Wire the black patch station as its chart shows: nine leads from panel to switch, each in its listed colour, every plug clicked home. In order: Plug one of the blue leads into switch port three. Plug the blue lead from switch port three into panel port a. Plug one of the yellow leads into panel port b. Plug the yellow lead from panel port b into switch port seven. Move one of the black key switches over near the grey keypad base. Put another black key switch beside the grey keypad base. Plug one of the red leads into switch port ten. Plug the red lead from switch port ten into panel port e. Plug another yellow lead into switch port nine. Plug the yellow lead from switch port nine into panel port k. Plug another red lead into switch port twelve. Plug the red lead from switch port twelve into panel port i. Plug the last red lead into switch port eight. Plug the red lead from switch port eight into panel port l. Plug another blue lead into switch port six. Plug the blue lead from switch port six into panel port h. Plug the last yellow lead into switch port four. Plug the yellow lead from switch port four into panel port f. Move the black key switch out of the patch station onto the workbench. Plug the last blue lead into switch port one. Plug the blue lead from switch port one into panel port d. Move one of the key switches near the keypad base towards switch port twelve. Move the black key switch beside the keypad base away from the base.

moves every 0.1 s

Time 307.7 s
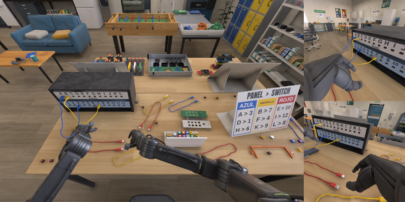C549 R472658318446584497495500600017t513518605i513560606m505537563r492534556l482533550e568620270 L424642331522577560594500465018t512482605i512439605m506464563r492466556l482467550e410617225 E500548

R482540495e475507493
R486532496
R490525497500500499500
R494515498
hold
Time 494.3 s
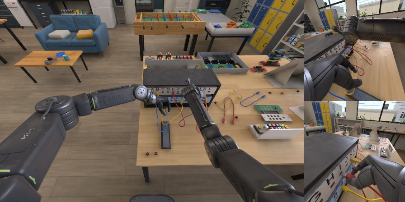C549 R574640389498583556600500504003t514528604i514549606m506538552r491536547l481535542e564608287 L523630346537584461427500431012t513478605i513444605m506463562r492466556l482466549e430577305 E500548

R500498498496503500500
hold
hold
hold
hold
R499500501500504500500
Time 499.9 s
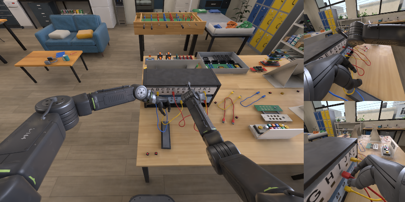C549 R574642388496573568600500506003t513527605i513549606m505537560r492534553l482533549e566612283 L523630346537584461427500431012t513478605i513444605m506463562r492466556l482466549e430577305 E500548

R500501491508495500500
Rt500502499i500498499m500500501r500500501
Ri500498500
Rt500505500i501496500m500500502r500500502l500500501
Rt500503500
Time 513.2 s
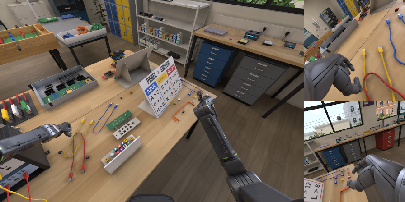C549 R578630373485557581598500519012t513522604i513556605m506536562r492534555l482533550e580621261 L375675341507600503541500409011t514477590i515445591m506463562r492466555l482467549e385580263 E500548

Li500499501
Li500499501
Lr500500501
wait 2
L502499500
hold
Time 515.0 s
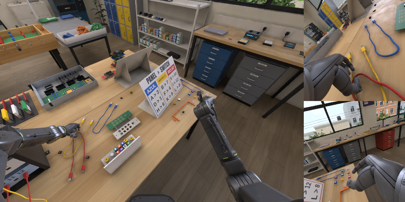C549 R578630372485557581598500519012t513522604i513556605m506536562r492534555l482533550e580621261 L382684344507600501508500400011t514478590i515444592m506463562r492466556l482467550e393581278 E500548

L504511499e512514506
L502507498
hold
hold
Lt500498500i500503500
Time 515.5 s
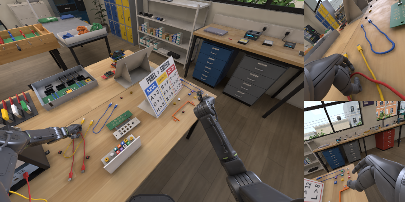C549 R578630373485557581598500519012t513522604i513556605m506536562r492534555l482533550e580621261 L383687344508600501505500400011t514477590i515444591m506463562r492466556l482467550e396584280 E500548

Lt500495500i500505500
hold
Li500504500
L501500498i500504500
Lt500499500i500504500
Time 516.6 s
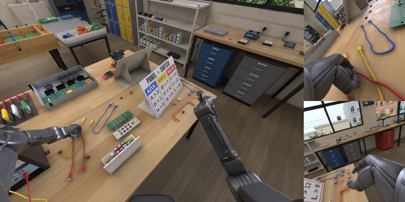C549 R578630373485557581598500519012t513522604i513556605m506536562r492534555l482533550e580621261 L383687344507600501505500400000t514469591i516456592m506463562r492466556l482467550e396584280 E500548

Lt500500499i500501500
Lt501497498i501504498m500500499r500500499l500500499
Lt501495497i501505497m500500497r500500497l501500498
hold
Lm500500497l501500498
Lm500500497r500500498l501500498
Lr500500498
Lm500500497r500500498l500500498
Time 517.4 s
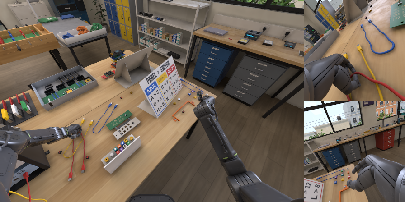C549 R578630373485557581598500519012t513522604i513556605m506536562r492534555l482533550e580621261 L383687344507600501505500400000t515469590i516456591m506463557r492466552l483467547e396584279 E500548

Lr500500498l500500498
Lm500500498r500500498
L500499498i501505498m500499498r500499498l500499499
L499494499t500493497i501507497l500499499
L497487502r500499498l500499499
L494478506t501493497m500500499l500499499
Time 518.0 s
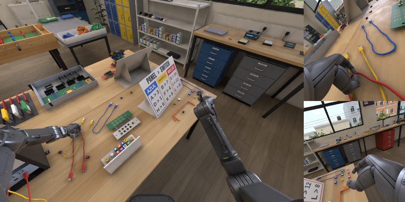C549 R578630372485557581598500519012t513522604i513556605m506536562r492534555l482533550e580621261 L382684345507600500505500400000t515470590i516456592m506462554r492465549l482466544e395583279 E500548

L491471510l500499499e493479504
L489467513r500499499l500499499e494478505
L488465515l500499499e496478506
L488465516e499478508
L489465516r499499499e500479508
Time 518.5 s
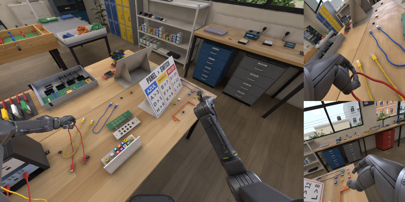C549 R578630372485557581598500519012t513522604i513556605m506536562r492534555l482533550e580621261 L377670351507600501505500400000t515470590i516456592m506462553r492464547l482465543e393573281 E500548

L490464515e499480508
L491463514500500499500e499480506
L492462514e499480505
L494462513500500498500e499481504
L496462513500500498500e498482500
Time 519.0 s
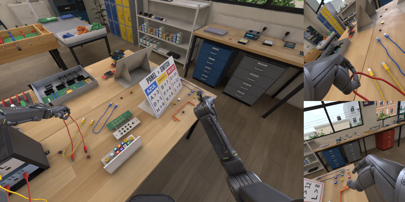C549 R578630372485557581598500519012t513522604i513556605m506536562r492534555l482533550e580621261 L373654358509600500505500400000t515470590i516456592m506462553r491464547l482465543e392563283 E500548

L497463512500500498500e498484501
L498465510500500498500e497486499
L498470507500500498500e498488499
L501477500500500498500
L503484493500500497500
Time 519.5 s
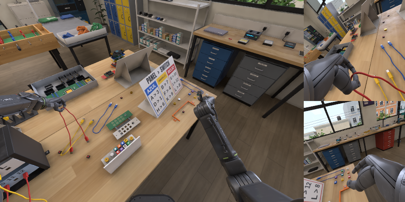C549 R578630372485557581598500519012t513522604i513556605m506536562r492534555l482533550e580621261 L372642361512599500505500400000t515470590i516456592m506462553r491464547l482465543e390556282 E500548

L506489488
L507490486501500497500
L507490486
L506489486500500498500
L506489486500500497500
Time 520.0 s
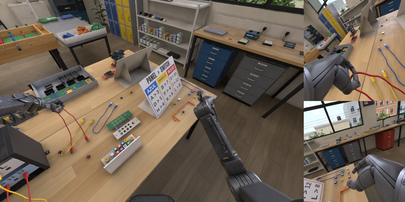C549 R578630372485557581598500519012t513522604i513556605m506536562r492534555l482533550e581621261 L375638356516599501505500400000t515470590i516456592m506462553r491464547l482465543e385552275 E500548

L506490486
L507490486500500497500
L507490487
L507489487500500497500
L506489486
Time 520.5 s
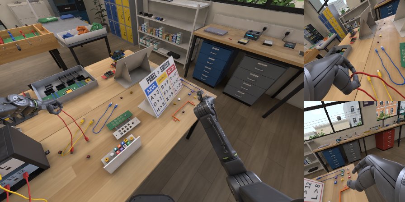C549 R578630373485557581598500519012t513522604i513556605m506536562r492534555l482533550e580621261 L377634351520598501505500400000t515470590i516456592m506462553r491464547l482465543e381549268 E500548

L506489486500500497500
L506489486
L507489486500500497500
L507490486
L506489486500500497500
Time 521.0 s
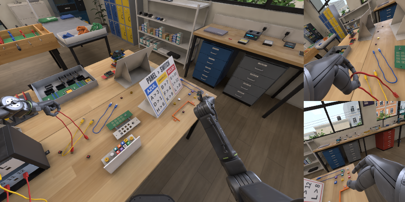C549 R578630373485557581598500519012t513522604i513556605m506536562r492534555l482533550e581621261 L379630345523597501505500400000t515470590i516456592m506462553r491464547l482465543e378549259 E500548

L506489487
L506489487500500497500
L506489487
L506489486500501497500
L506488487
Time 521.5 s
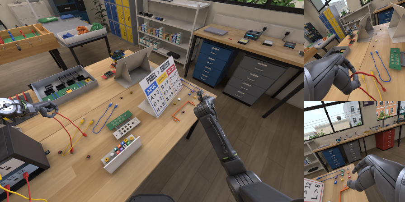C549 R578630373485557581598500519012t513522604i513556605m506536562r492534555l482533550e580621261 L381625340527596501505500400000t515470590i516456592m506462553r491464547l482465543e375551250 E500548

L505490489500500497500
L504492492500500498500
hold
L502497497
hold
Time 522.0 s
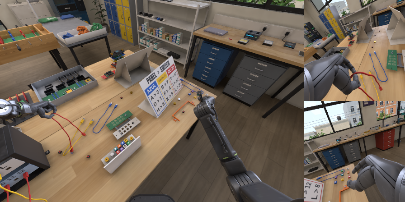C549 R578630373485557581598500519012t513522604i513556605m506536562r492534555l482533550e580621261 L382623338529596501505500400000t515470590i516456592m506462553r491464547l482465543e374553245 E500548

hold
hold
hold
hold
hold
hold
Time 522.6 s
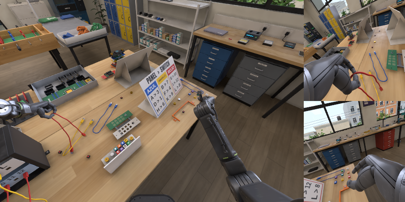C549 R578630373485557581598500519012t513522604i513556605m506536562r492534555l482533550e580621261 L382623338529596501505500400000t515470590i516456592m506462553r491464547l482465543e374553245 E500548

L496495499500502497500
L492490500501504495500
L489486500501505493500
L490484500501505492500
Re499500501 L492482499500505491500e501500507
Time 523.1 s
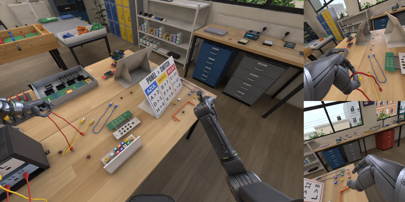C549 R578630373485557581598500519012t513522604i513556605m506536562r492534555l482533550e581621261 L379619338536593500500500400000t515470590i516456592m506462553r491464547l482465543e375553246 E500548

L494481498500505491500e501500506
L496481497500505492500e501501504
L498481497500504492500e501500504
L499481496499504492500e500499504
L500482496499503493500e500498505
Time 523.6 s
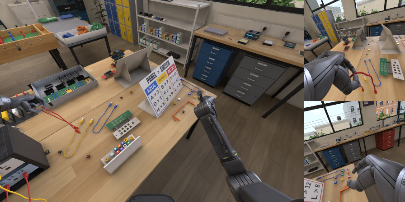C549 R578629373485557581598500519012t513522604i513556605m506536562r492534555l482533550e580621261 L377611337547588497493500400000t515470590i516456592m506462553r491464547l482465543e375552248 E500548

L501487497500503495500e500498504
L501493498e500499503
Le500500502
hold
hold
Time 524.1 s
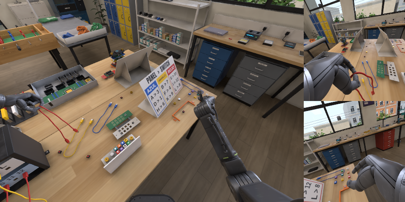C549 R578629373485557581598500519012t513522604i513556605m506536562r492534555l482533550e581621261 L377608337551586496490501400000t515470590i516456592m506462553r491464547l482465543e375552248 E500548

hold
hold
hold
hold
hold
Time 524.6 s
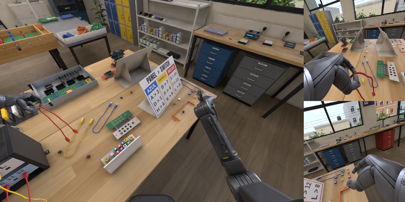C549 R578629373485557581598500519012t513522604i513556605m506536562r492534555l482533550e581621261 L377608337551586496490501400000t515470590i516456592m506462553r491464547l482465543e375552248 E500548

hold
hold
hold
hold
hold
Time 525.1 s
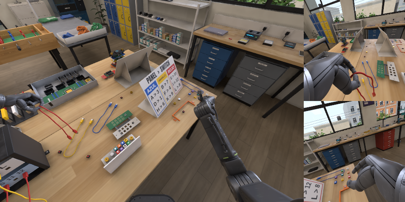C549 R578629373485557581598500519012t513522604i513556605m506536562r492534555l482533550e581621261 L377608337551586496490501400000t515470590i516456592m506462553r491464547l482465543e375552248 E500548

hold
hold
hold
hold
hold
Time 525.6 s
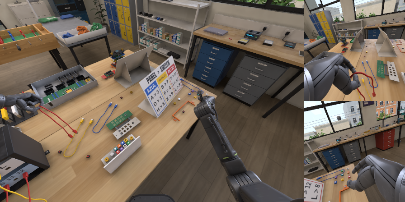C549 R578629373485557581598500519012t513522604i513556605m506536562r492534555l482533550e581621261 L377608337551586496490501400000t515470590i516456592m506462553r491464547l482465543e375552248 E500548

hold
hold
hold
hold
hold
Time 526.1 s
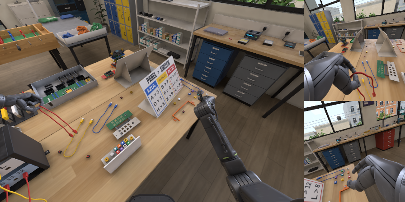C549 R578629373485557581598500519012t513522604i513556605m506536562r492534555l482533550e581621261 L377608337551586496490501400000t515470590i516456592m506462553r491464547l482465543e375552248 E500548

hold
hold
hold
hold
hold
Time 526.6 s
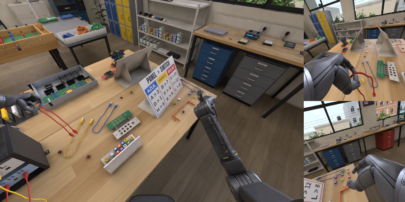C549 R578629373485557581598500519012t513522604i513556605m506536562r492534555l482533550e581621261 L377608337551586496490501400000t515470590i516456592m506462553r491464547l482465543e375552248 E500548

hold
hold
hold
hold
Re499499501 Le500504501
hold
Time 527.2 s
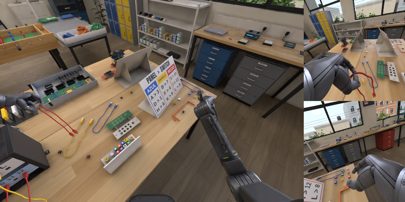C549 R578629373485557581598500519012t513522604i513556605m506536562r492534555l482533550e580621261 L377608337551586496490501401000t515470590i516456592m506462553r491464547l482465543e375553248 E500548

Re499498501 L501500498e500507500
Le501506500
hold
Re500499501 Le500506500
hold
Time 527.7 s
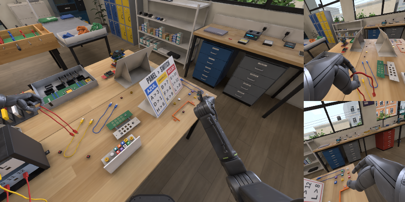C549 R578630373485557581598500519012t513522604i513556605m506536562r492534555l482533550e580621261 L377608337551586495490501401000t515470590i516456592m506462553r491464547l482465543e375555248 E500548

Re499499501 Le500508500
hold
Re499500501 Le501509500
hold
Le501510500
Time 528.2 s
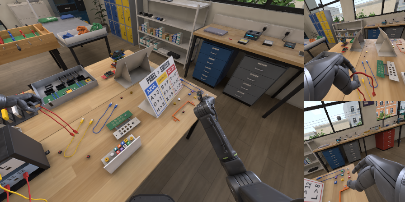C549 R578630373485557581598500519012t513522604i513556605m506536562r492534555l482533550e580621261 L377609337551586495490500400000t515470590i516456592m506462553r491464547l482465543e375558247 E500548

Le502512499
Le501514501
Le502516500
Le502519501
Le504524500
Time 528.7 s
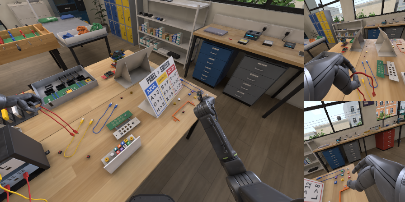C549 R578630373485557581598500519012t513522604i513556605m506536562r492534555l482533550e580621261 L377609337551586495490501401000t515470590i516456592m506462553r491464547l482465543e375564247 E500548

Le506530501
hold
hold
hold
hold
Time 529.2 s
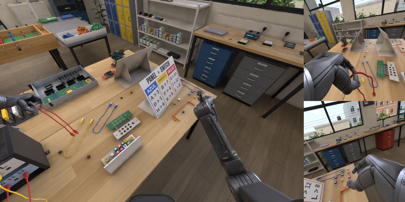C549 R578630373485557581598500519012t513522604i513556605m506536562r492534555l482533550e580621261 L377609337551586496490501400000t515470590i516456592m506462553r491464547l482465543e377571246 E500548

R498497491498497500500 L505492503499499500500
R494493482496495499500 L508486508
R490490473494492499500 L513480515499499499500
R488487467493490498500e519499481 L518478521500499498500
R486486463492488498500 L524480530500498497500e508506528
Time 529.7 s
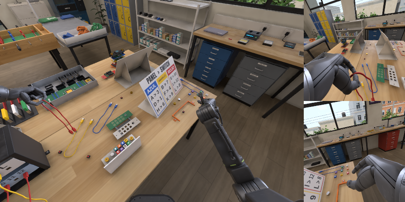C549 R574626363478563574596500528012t513522604i513556605m506536562r492534555l482533550e584621256 L381602343552585495492499400000t515470590i516456592m506462553r491464547l482465543e378571251 E500548

R486486463492487497500 L530486537500498497500e510504534
R487487466493488498500 L533492542500498497500e510493536
R489490471494490498500 L534496543501498496500e508481535
R493493481496494499500 L530500539501497497500e507477532
L525502534501497497500e509483530
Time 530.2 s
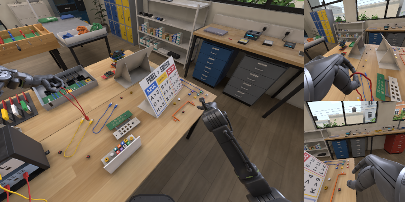C549 R568622351470570565591500542012t513522604i513556605m506536562r492534555l482533550e592619249 L395600361557582496494499400000t515470590i516456592m506462553r491464547l482465543e381568265 E500548

R499499496499499500500 L521505528500497498500e511491526
L517506523e512498523
L512505514e509501515
L506502506501499500500e504500508
Le501500503
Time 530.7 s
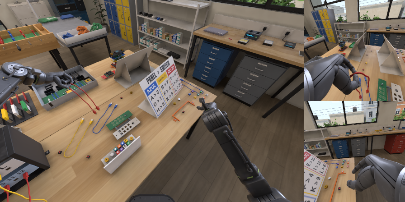C549 R568622350470571564591500542012t513522604i513556605m506536562r492534555l482533550e592619248 L400602369558581497496499400000t515470590i516456592m506462553r491464547l482465543e385566273 E500548

R501499498
hold
hold
hold
B500499501
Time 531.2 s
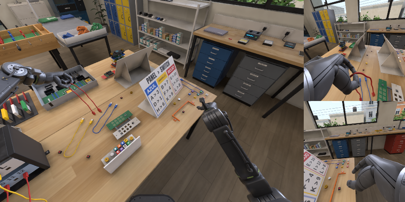C549 R568622350470571564591500542012t513522604i513556605m506536562r492534555l482533550e592619249 L400602369558581498497500400000t515470590i516456592m506462553r491464547l482465543e385565273 E500548

B497496509
B493489522
B488481536
L504496495500500500500 B485474549
B482468559
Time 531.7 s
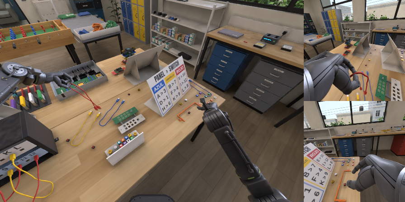C549 R569622350470571564591500542012t513522604i513556605m506536562r492534555l482533550e592619247 L401602369559581498497500400000t515470590i516456592m506462553r491464547l482465543e385565276 E500548

B480463567
L502499500 B478461572
B478461574
B479462572
B480464567
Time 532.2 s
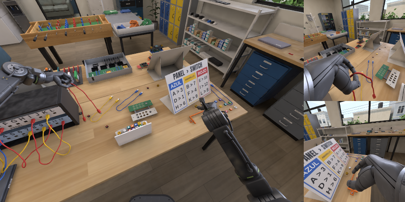C549 R568622351470571564591500542012t513522604i513556605m506536562r492534555l482533550e591619248 L400602369559581498497500400000t515470590i516456592m506462553r491464547l482465543e385566278 E500548

B482468559
B485474549
B489481537
B493488523
B497495509
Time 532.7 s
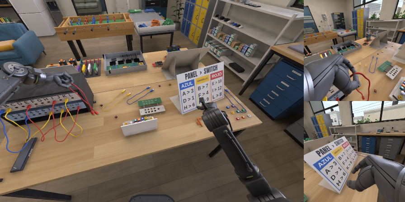C549 R568622351470571564591500542012t513522604i513556605m506536562r492534555l482533550e591619250 L400602370558581498497500400000t515470590i516456592m506462553r491464547l482465543e384566275 E500548

hold
hold
hold
hold
hold
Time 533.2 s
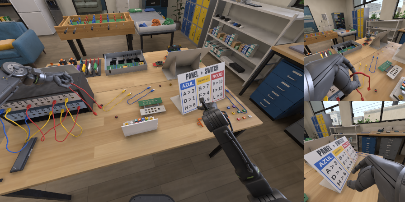C549 R568622350470571564591500542012t513522604i513556605m506536562r492534555l482533550e592619249 L400602369559581498497499400000t515470590i516456592m506462553r491464547l482465543e385565273 E500548

hold
hold
hold
hold
hold
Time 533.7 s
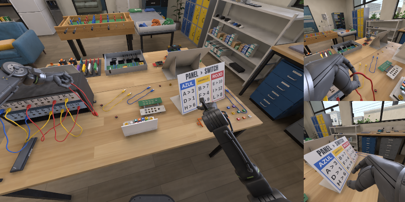C549 R568622350470571564591500542012t513522604i513556605m506536562r492534555l482533550e592619248 L400602369559581498497499400000t515470590i516456592m506462553r491464547l482465543e385565273 E500548

hold
hold
hold
hold
hold
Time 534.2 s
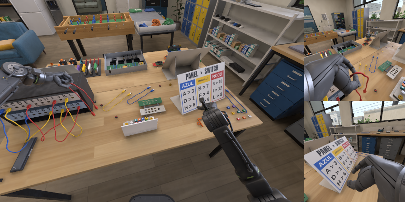C549 R568622350470571564591500542012t513522604i513556605m506536562r492534555l482533550e592619249 L400602369559581498497499400000t515470590i516456592m506462553r491464547l482465543e385565273 E500548

hold
hold
hold
hold
hold
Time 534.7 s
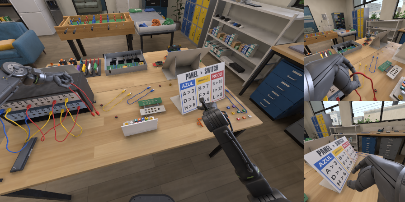C549 R568622350470571564591500542012t513522604i513556605m506536562r492534555l482533550e592619249 L400602369559581498497499400000t515470590i516456592m506462553r491464547l482465543e385565274 E500548

hold
hold
hold
hold
hold
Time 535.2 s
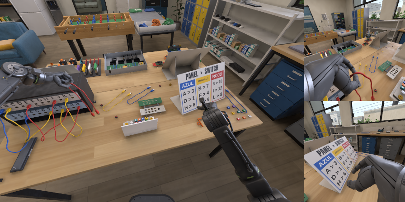C549 R568622350470571564591500542012t513522604i513556605m506536562r492534555l482533550e592619249 L400602369559581498497499400000t515470590i516456592m506462553r491464547l482465543e385565273 E500548

hold
hold
hold
hold
hold
